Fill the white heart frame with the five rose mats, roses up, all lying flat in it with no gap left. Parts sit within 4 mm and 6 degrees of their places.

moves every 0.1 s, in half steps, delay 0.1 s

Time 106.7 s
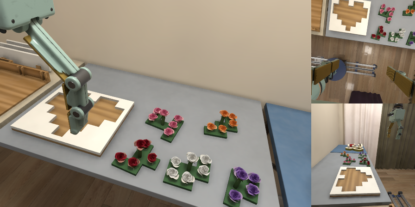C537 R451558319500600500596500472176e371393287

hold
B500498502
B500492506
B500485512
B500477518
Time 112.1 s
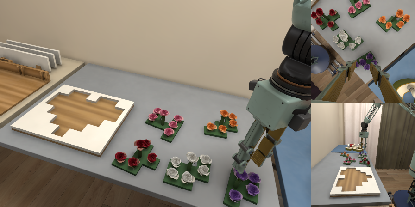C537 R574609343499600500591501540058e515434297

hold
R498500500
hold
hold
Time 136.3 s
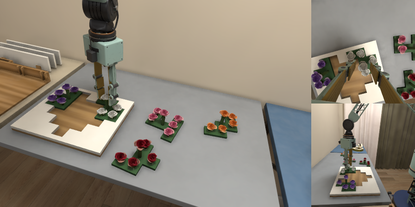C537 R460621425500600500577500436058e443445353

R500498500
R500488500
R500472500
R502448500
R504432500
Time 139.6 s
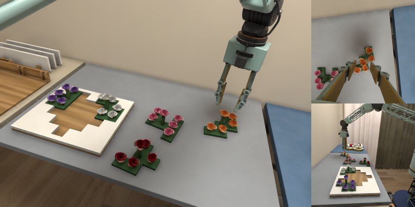C537 R580610415500600500585500447058e511473334

R500510500
R500518500
R500534502
R500546500
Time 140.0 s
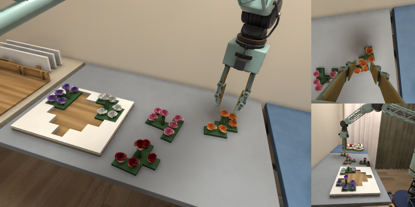C537 R580613415500600500585500447058e511474335

R500550500
R500544500
R500526500
R500514500
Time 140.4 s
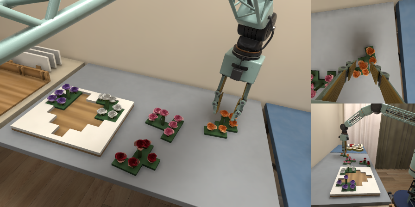C537 R580622415500600500585500447058e513481336

R500506500
hold
R500500500500498500477
hold
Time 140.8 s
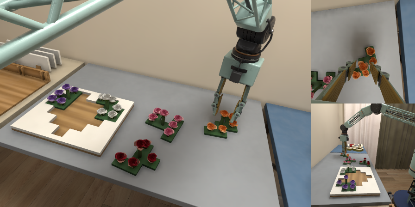C537 R580624415500600500585500447058e513482337

R500500500500500500500
hold
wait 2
R500496500500500500495
R500486500
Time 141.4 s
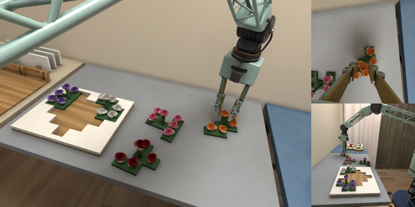C537 R580623415500600500585500447039e513481337

R500466500
R500444500
R500432500
R500432500
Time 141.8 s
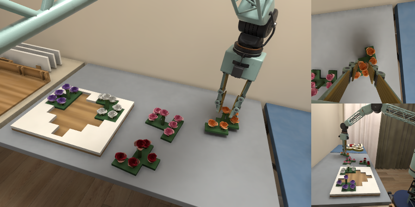C537 R580617415500600500585500447039e512477335

R500450500
R500468500
R500484500
hold
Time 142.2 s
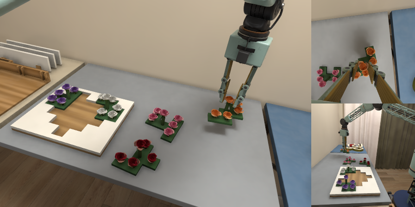C537 R580606415500600500585500447039e510471334

hold
hold
R494488499
R486470499500496500500
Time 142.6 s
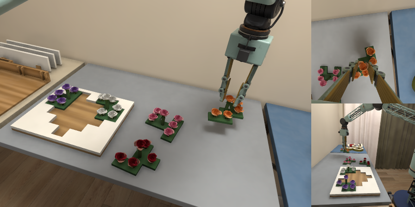C537 R580605415500600500585500447039e510471333

R462444498500490500500
R435430495498484500500
R407442492498476500500
R387468492498470502500
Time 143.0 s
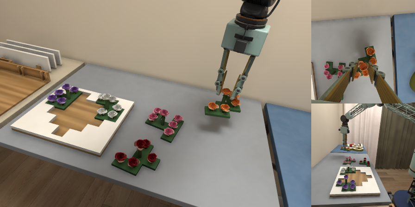C537 R572595414501600501588500453039e504459331

R374490491496468502500
R370494491496468502500
R372498491496468502500
R372500491496466504500
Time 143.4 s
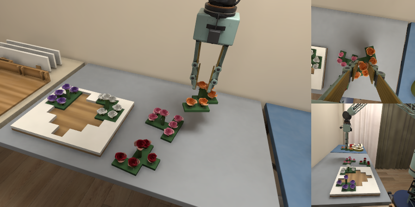C537 R550590412502600501596499472039e489441330

R372500491496466504500
R372500491496468504500
R372500491498468504500
R372500491498468504500
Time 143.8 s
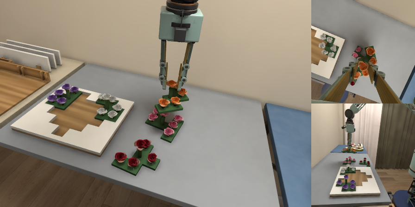C537 R518590410502600501600498500039e473430330

R372500491498466504500
R372500491496466504500
R372500491496468504500
R372500491498468502500
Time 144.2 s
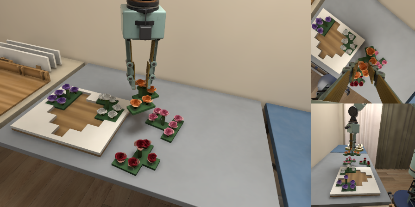C537 R494590408502600501598498522039e458422330

R372500491498466502500
R372500491498466504500
R373500493498468504500
R370500491498468504500
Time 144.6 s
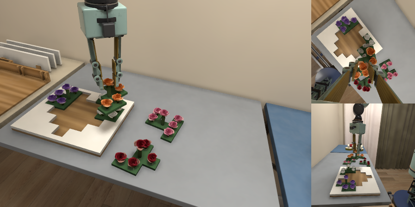C537 R463590406502600501588498548039e442417330

R370500491498468504500
R375500493498468504500
R383500492498470504500
R397506495498474504500
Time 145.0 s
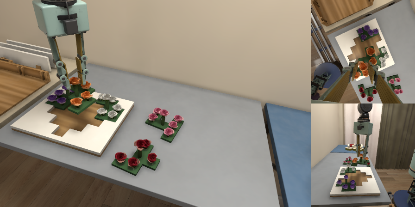C537 R436590403502600500574499568039e426414330

R423520496498480504500
R450538499500486504500
R476554501500494504500
R492556501
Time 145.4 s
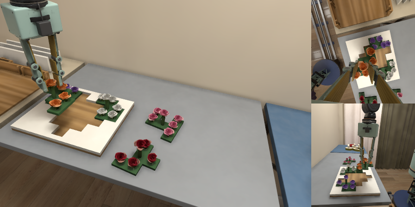C537 R418594402501600500562499578039e415415332

R500544502
R500524502
R500508500
R500502500
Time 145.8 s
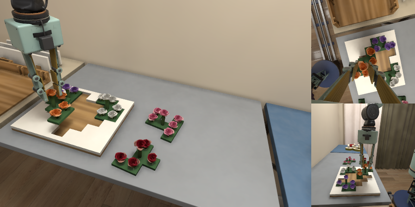C537 R417604402500600500562500579039e416421337

hold
hold
R500510500
R500520500
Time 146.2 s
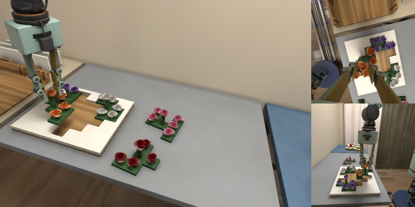C537 R417604402500600500562500579039e416421337

R500532502
R500536500
R500542500
R500542500
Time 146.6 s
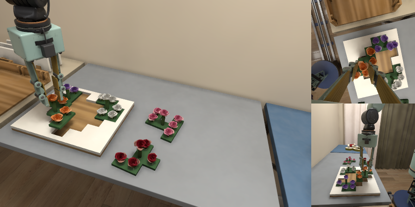C537 R417610402500600500562500579039e416425341

R500534500
R500528498
R500520500
R500514500
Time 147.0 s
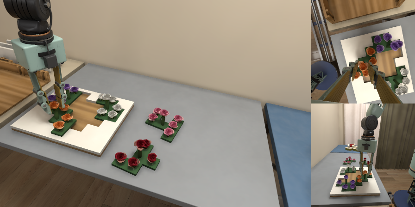C537 R417618402500600500562500579039e416430345

R500510500
hold
R500502500
hold
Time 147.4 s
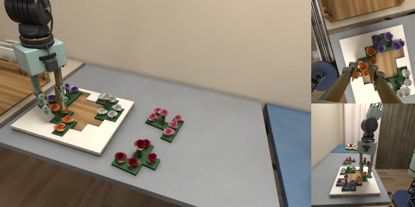C537 R417620402500600500562500579039e416432347

hold
R500502500500500500519
hold
hold
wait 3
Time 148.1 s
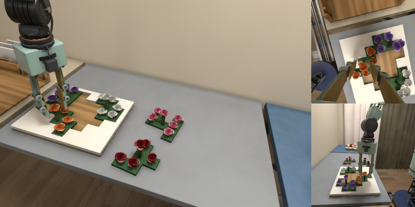C537 R417621402500600500562500579058e416432347

R500492500
R500480500
R502460498
R508438495500498500500
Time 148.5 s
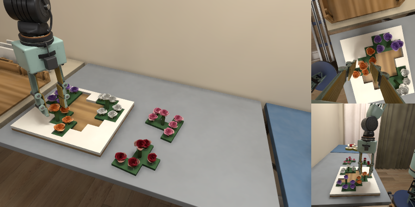C537 R417618402500600500562500579058e416430346

R525438489
R548460479498496500500
R575486468498494500500
R598496458498490500500
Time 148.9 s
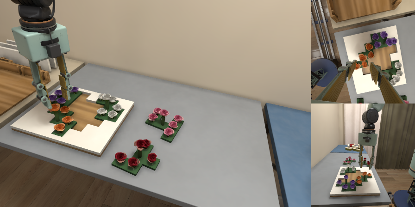C537 R425607399500600500559500580058e419422338

R611498450498490500500
R617502449498490498500
R619502447500490498500
R619500449500490498500
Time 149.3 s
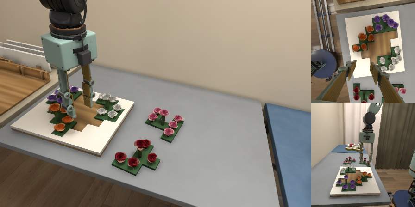C537 R449607388499600500553500585058e435419333

R621500447498488496500
R619500447498488496500
R619500449498490496500
R617500449498490496500
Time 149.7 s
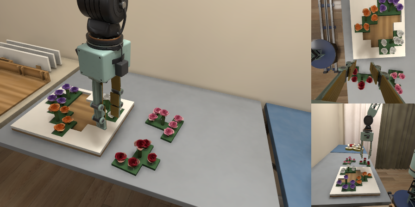C537 R475607377498600501546500589058e453418327

R604500455498490496500
R585500463500492496500
R558502476
R533506487498498496500
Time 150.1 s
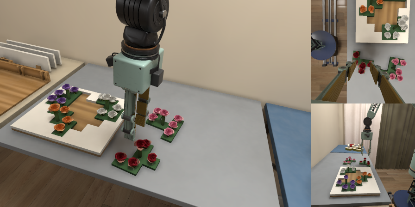C537 R495607368498600501540500592058e468418320

R514512497
R504518500
R500516500
hold
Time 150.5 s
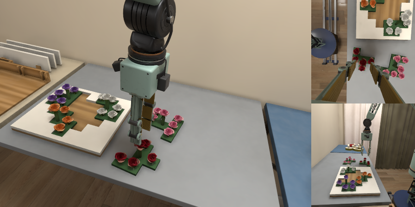C537 R498610367499600500539501592058e472420320

hold
hold
hold
R500508500
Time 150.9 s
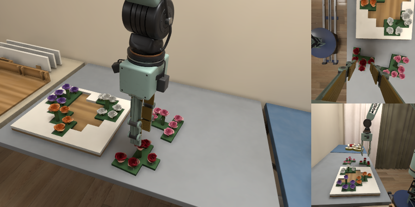C537 R498610367500600500539500592058e472420321

R500518500
R500534500
R500546500
R500548500
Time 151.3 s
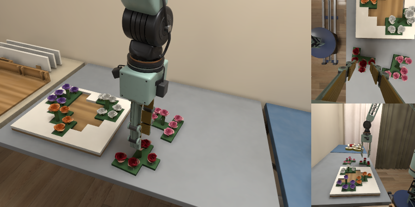C537 R498615367500600499539501592058e473423323

R500542500
R500526500
R500516500
hold
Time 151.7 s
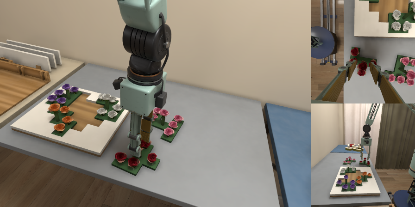C537 R498623367500600499539501592058e476430328

R500500500
hold
R500500500500500498477
hold
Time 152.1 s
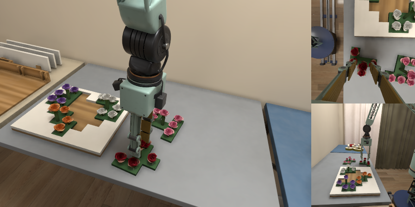C537 R498624367500600500539500592058e476430328

hold
hold
hold
hold
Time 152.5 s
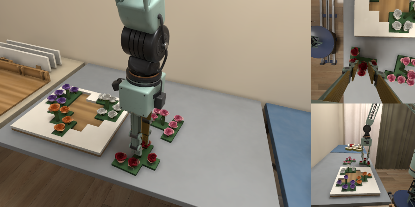C537 R498624367501600500539500592039e475430329

R500498500
R500490500500500500495
R500476500
R500454500
R500438500
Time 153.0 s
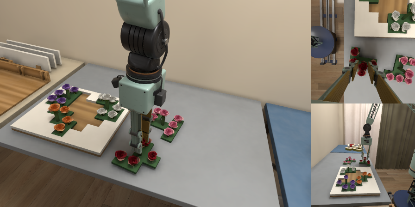C537 R498620367501600500539500592039e475428327

R500434500
R500442500
R500460500
R500476500
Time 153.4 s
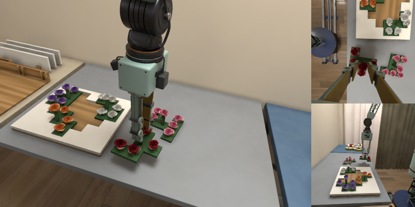C537 R498607367501600500539500592039e470419320

R502490502
hold
hold
hold
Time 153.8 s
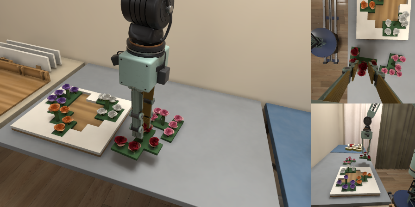C537 R498605367500600500539500592039e469417318

R494486503500502500500
R489474507500508500500
R472470519500520500500
R455480533500532500500
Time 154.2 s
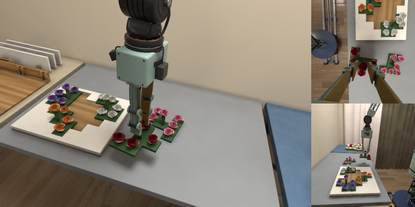C537 R496601368501600500543500590039e468415317

R435488547500546500500
R421496555500558502500
R416500561500562502500
R416502561502562502500
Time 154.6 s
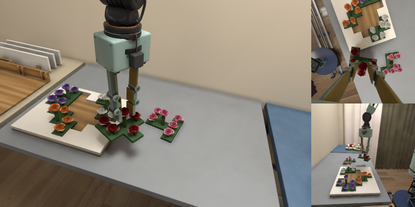C537 R482599379501600499574500568039e458414321

R416500559502564502500
R416500561504564502500
R414500561502564504500
R412500562502564504500
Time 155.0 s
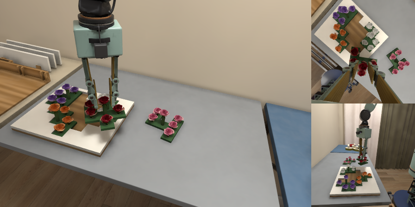C537 R463599392502600499597499526039e445416328

R418500559502562502500
R425500554502556502500
R444500542502542504500
R463500528502528504500
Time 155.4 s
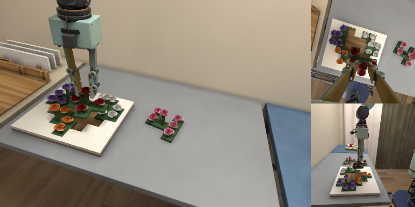C537 R446599404501600499598498482039e434420334

R481510514504516504500
R492518505
R500522500
R502520500500500500500
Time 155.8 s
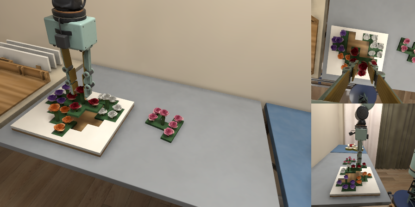C537 R442602406500600500596500473039e431422337

R500514500
hold
hold
hold
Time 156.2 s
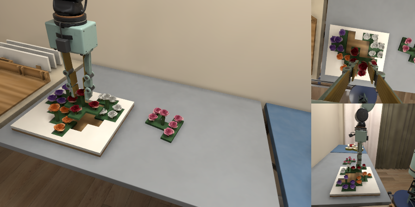C537 R442604407500600500596500473039e431424339

R502508500
R502518500
R500532500
R500540500
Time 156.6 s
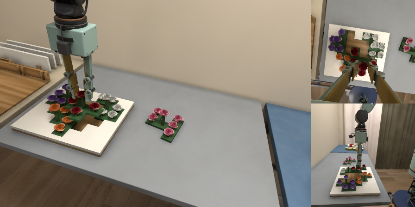C537 R443607406500600500596500473039e432425340

R500542500
R500540500
R500534500
R500528500
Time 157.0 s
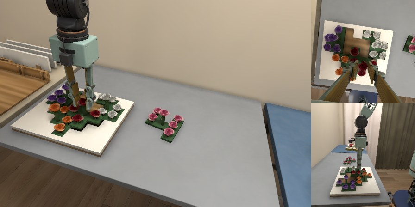C537 R443616407500600500596500473039e433431344

R500522498
R500514500
R500508500
R500504500
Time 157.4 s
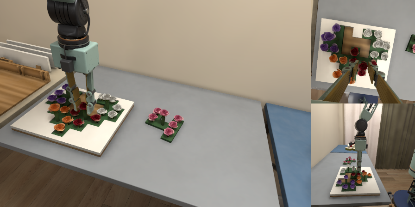C537 R443620406500600500596500473039e433434347

R500502500
hold
hold
R500500500500500500519
hold
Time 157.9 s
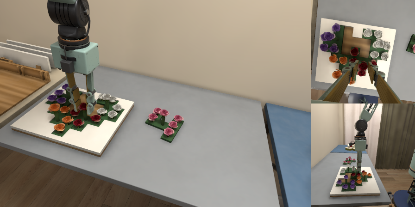C537 R443621406500600500596500473039e433434347

hold
hold
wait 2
R500494500
R500482500
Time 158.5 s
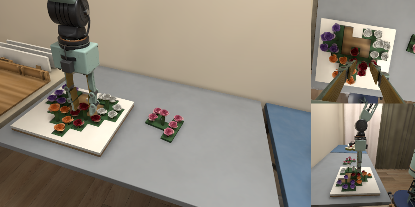C537 R443621406500600500596500473058e433434347

R500460500
R500436500
R510438499500498500500
R526460501500496500500
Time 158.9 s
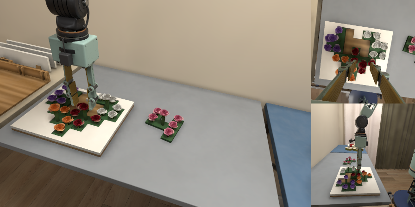C537 R443612406500600500596500473058e432429343

R555486502498492500500
R585496503498488500500
R609500505500484500500
R625502505500482500500
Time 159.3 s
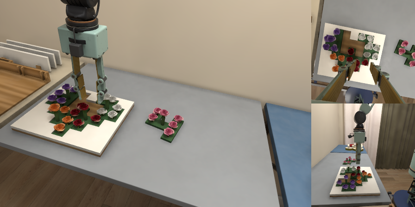C537 R451607407500600500597500477058e439426340

R631502504500480500500
R635502504500480498500
R633500504500482498500
R633500504502482496500
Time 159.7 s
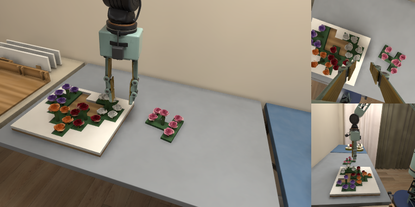C537 R482607408499600500600501493058e457431338

R629502505502482496500
R617500504502482496500
R595502502502486496500
R565502503502490496500
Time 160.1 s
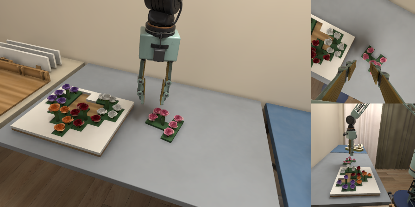C537 R509607409498600499600502507058e473437336

R536502502
R514506503
R502512500500500496500
R498516500
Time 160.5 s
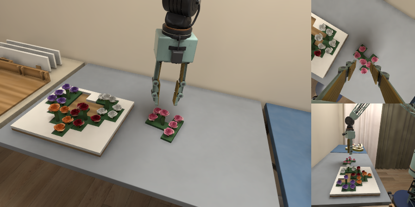C537 R519607410499600500599501511058e478440336

R498514500
R500508500
hold
hold
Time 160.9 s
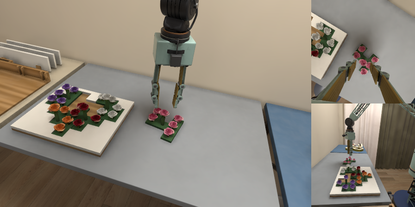C537 R519610409500600500599500512058e478442337

R498508500
R500518500
R500534500
R500544500
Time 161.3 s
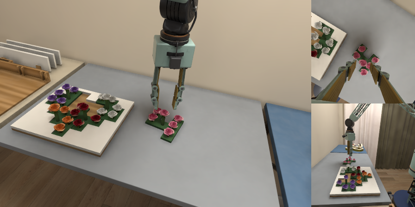C537 R519613410500600500599500512058e478443338

R500548502
R500544502
R500528500
R500516500
